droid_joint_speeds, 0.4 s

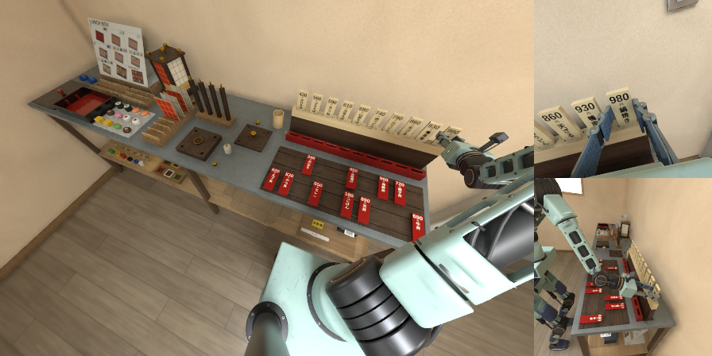R joints 38 49 3 99 -47 -43 23, 713 -301 213, 94 -3 -34, -3 -100 0, 41. Torso joints 397. Base. Camera -16 161 718, 49 20 -85, 38 -92 0

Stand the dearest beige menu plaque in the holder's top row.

[0.00, 0.00, 0.00, 0.00, 0.00, 0.00, 0.00, 0.60, 0.000, 0.000, 0.000, 0.000]
